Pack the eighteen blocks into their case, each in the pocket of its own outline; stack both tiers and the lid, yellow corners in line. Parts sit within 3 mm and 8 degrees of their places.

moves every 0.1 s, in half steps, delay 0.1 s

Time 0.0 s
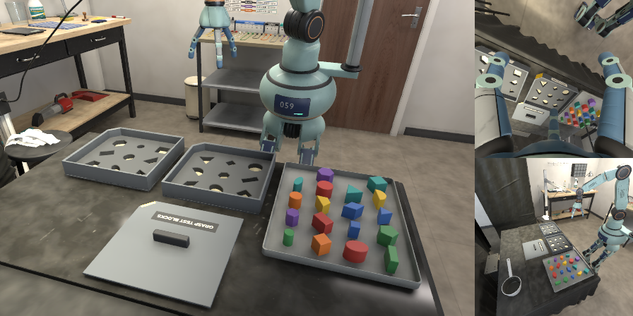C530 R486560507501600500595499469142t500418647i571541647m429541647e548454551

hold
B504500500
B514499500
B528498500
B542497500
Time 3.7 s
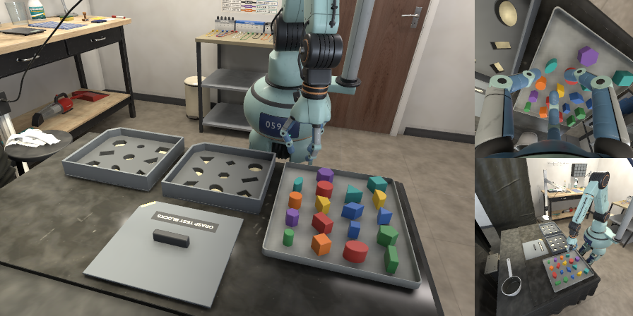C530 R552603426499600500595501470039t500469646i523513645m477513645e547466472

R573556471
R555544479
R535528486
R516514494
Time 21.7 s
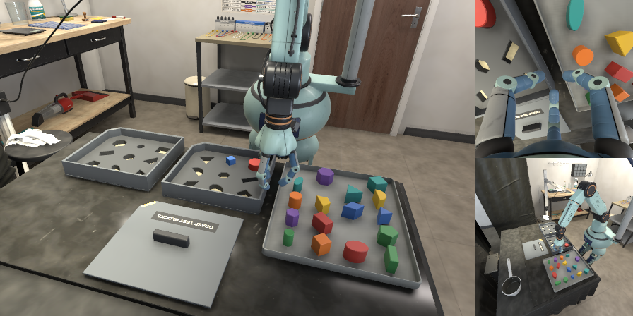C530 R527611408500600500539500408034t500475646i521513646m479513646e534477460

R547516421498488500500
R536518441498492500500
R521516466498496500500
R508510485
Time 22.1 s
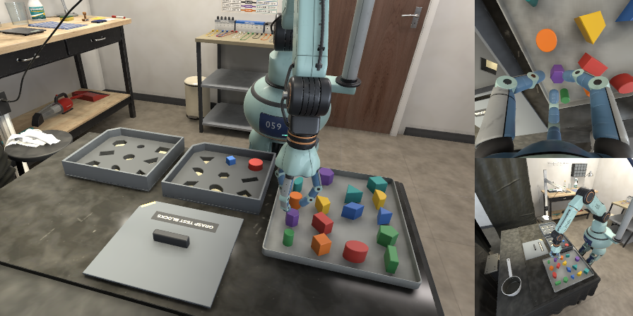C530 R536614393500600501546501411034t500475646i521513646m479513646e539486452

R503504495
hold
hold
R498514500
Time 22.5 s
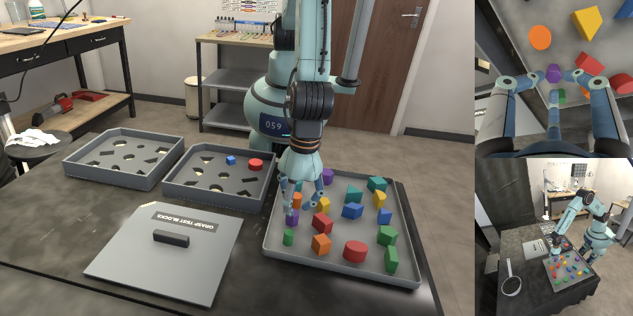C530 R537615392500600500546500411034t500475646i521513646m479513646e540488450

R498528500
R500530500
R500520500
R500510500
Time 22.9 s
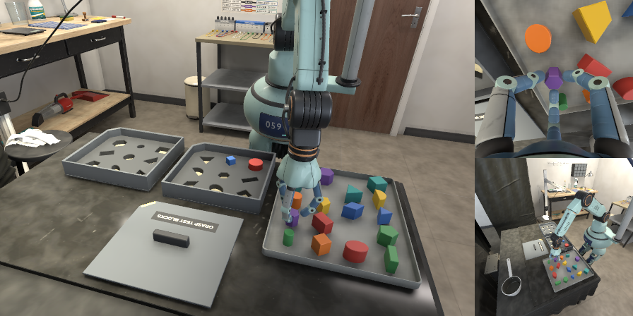C530 R536621392500600500546500411034t500475646i521513646m479513646e540491448

hold
R500500500
hold
Rt500505500i496498500m504498500
Rt500509500
Rt500504500m504497500
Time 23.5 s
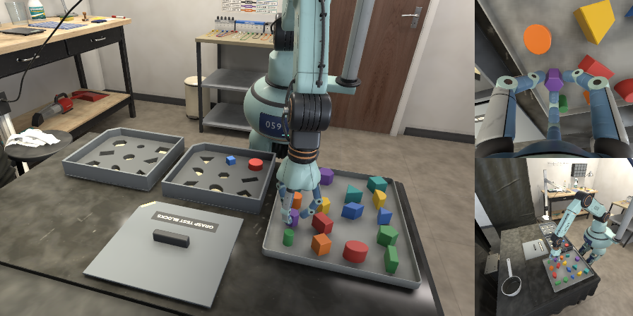C530 R536621392500600500546500411030t500478646i520512646m480512647e540491448

Rt500504500i496498500m504497500
Rt500501499i498498499m502498499
Rt500505498i494496497m507496497
Rt500509496i490494494m511494494
Rt500510496i489493495m512493494
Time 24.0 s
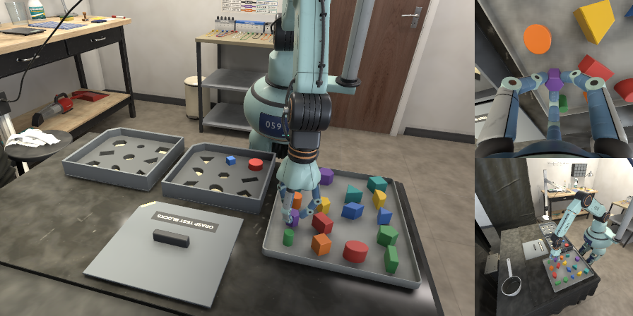C530 R536621392500600500546500411024t500481646i518510646m482510647e540491448

R500498500
R500486502
R495472505500502500500i489494495
R480452520500506500500
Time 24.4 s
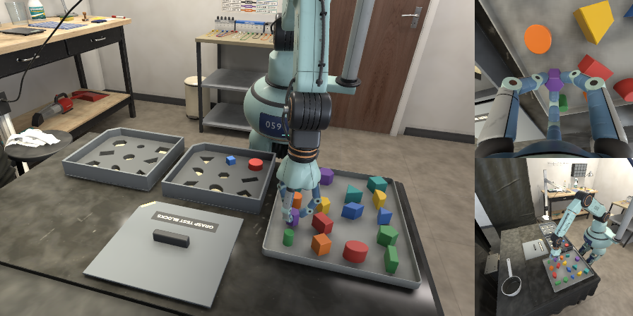C530 R536620392500600500546500411023t500482646i517510646m483510646e540490448

R465438539500512500500
R449444555500518500500
R438458567500522500500
R429476575500524500500
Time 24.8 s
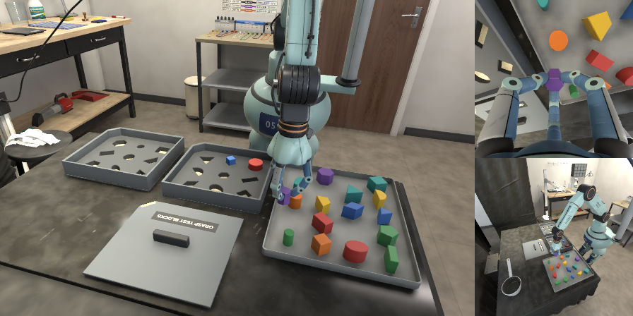C530 R527607401500600499536499407023t500482646i517510646m483510646e535477460

R429492577502526500500
R426498578502526500500
R426500578502526500500
R427506576502526500500
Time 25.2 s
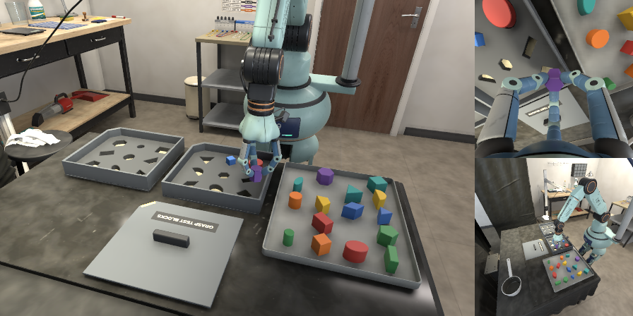C530 R512605419500600499518499402023t500482646i517510646m483510646e528471468

R430514573500524500500
R443530562500520500500
R457544547502516500500
R475540527
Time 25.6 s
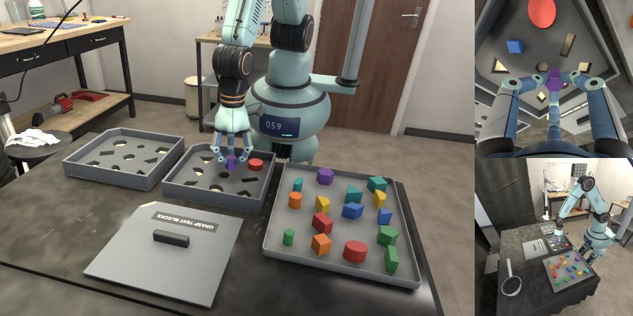C530 R498610433500600499501499400023t500482646i517510646m483510646e520472471

R489528510
R497514503500502502500
hold
hold
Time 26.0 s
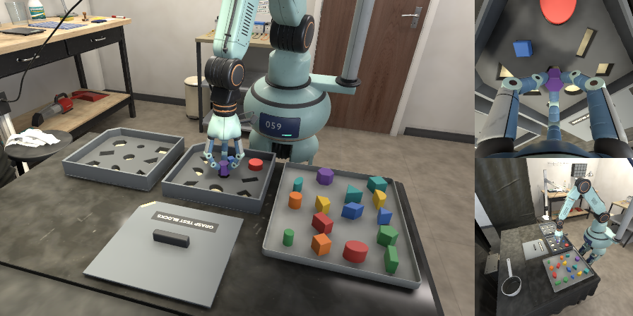C530 R495615436500600499498499400023t500482646i517510646m483510646e518474469

hold
R500502498502498499500
R500506500
R500510500503498497500
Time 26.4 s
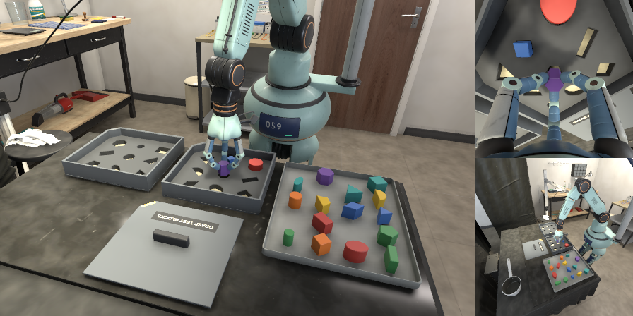C530 R495615436500600500498500400023t500482646i517510646m483510646e518475469

R500512500
R498512500500498498500m510492494
R500512500
R500510500
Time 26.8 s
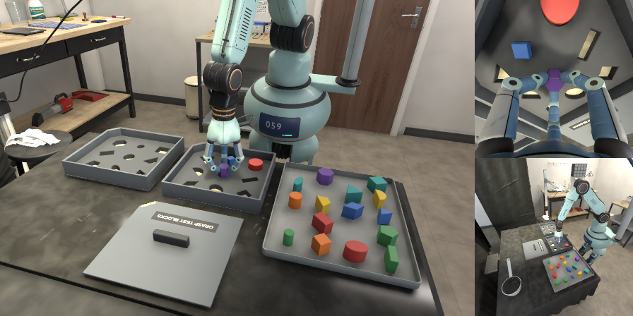C530 R495618436502600501500501400023t500482646i517510646m483510646e516477467

R500510500
R500510500
R500508500
Ri490493495m511493495
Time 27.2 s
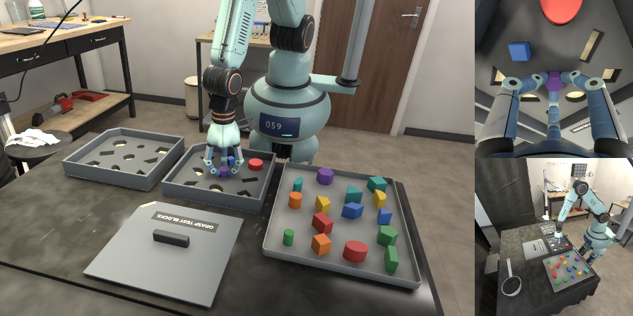C530 R495620436502600501500501400023t500482646i517510646m482510646e515478466

hold
hold
R500502500t500505498i494496497m507496497
Rt500501500i499499500m501499500
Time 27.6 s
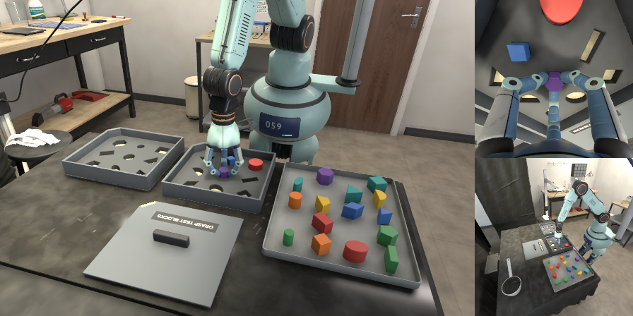C530 R495620436502600501500501400023t500482646i517510646m483510646e515479466

R500500500t500498500i501501500m498501500
R500496500t500496500i503502500m496502500
R500486500
R500474500
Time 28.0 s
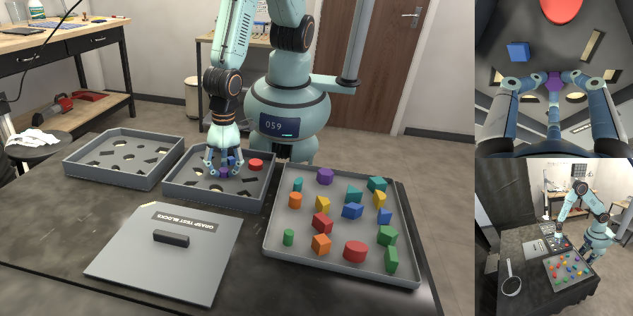C530 R495620436502600501500501400027t500479646i519511646m481511646e515479466

R502462500t500498500
R509456498500502500500t500498500i501501500
R529468493500506500500
R553488487500510500500
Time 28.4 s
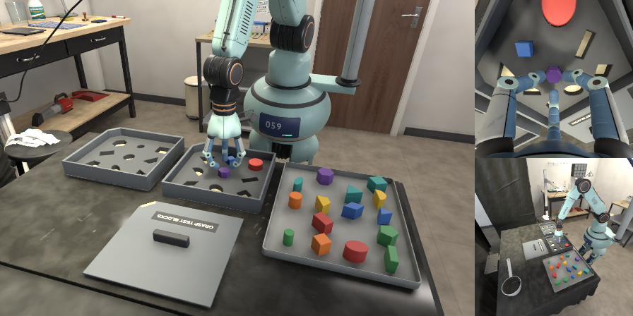C530 R497612435502600501498501400033t500476646i521512646m479512646e520472470

R580498479500514500500i501500500
R595500475500516500500
R602500472500518500500
R606500473500520500500
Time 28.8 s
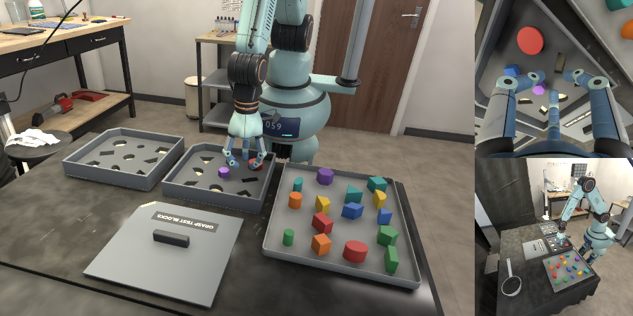C530 R515611431501600501487501401034t500475646i522512646m479512646e530471468

R604500473500520500500
R606500472499520498500
R606500473499520498500
R606500473499520498500
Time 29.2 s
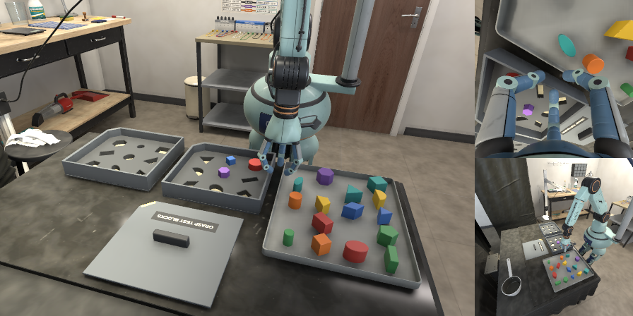C530 R538611425501600501473501404034t500475646i522512646m479512646e541471465

R606500473500518500500
R606500472500518500500
R606500473499520498500
R604500473499520498500
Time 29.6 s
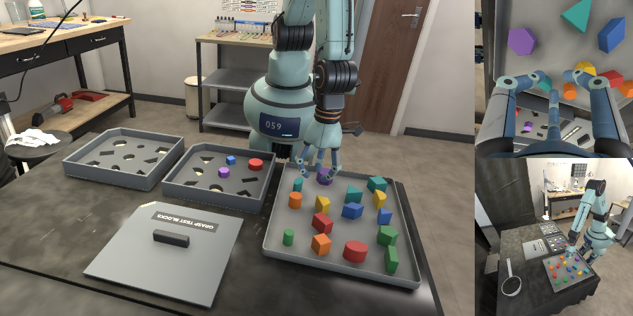C530 R561611419500600501459500409034t500475646i522512646m479512646e553474462

R606500473500520498500
R604502473500520500500
R600508474498518500500
R588514477499516498500
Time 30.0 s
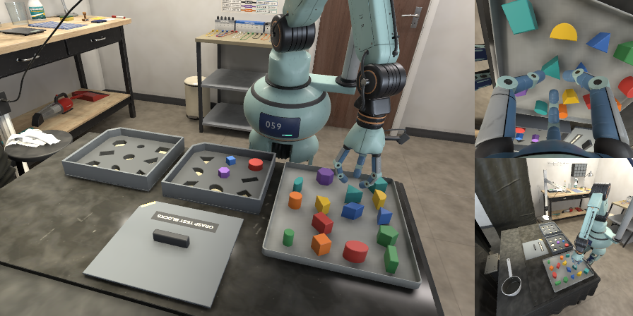C530 R581611414499600501447500415034t500475646i522512646m479512646e562477460

R566518484499512498500
R542518490499508498500
R518510494
hold
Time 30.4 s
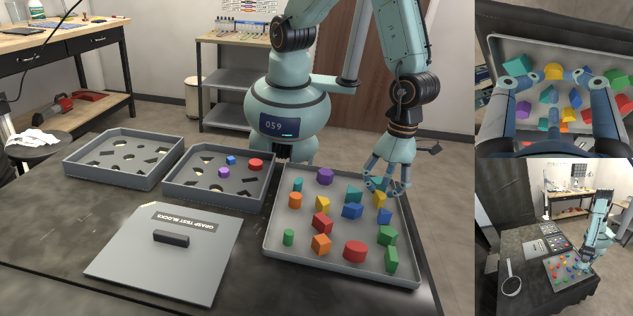C530 R596615410500600500439500421034t500475646i522512646m479512646e571483456

R500500500500500500500
hold
hold
R500506502500498500500
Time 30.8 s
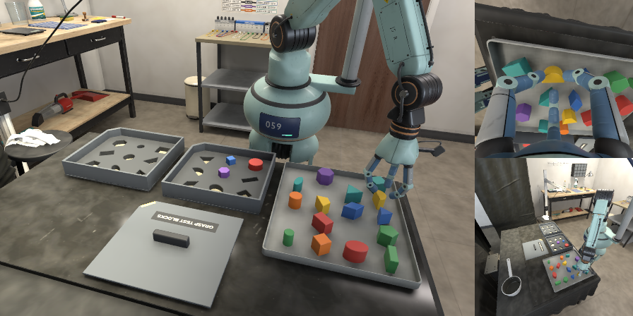C530 R597615410500600500439500421034t500475646i522512646m479512646e571483456

R499510504
R499516504500498500500
R500520502
R500522500
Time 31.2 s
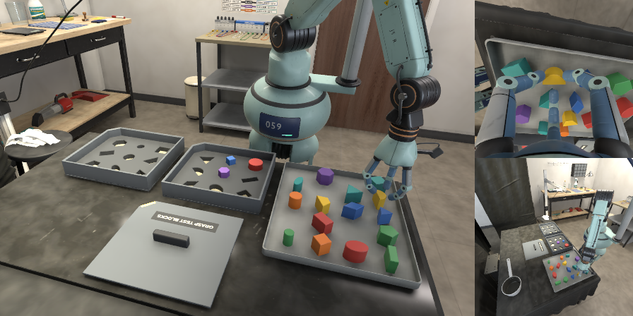C530 R597617410500600500440500420034t500475646i522512646m479512646e571484456

R500518498
R500510500
hold
R500500500
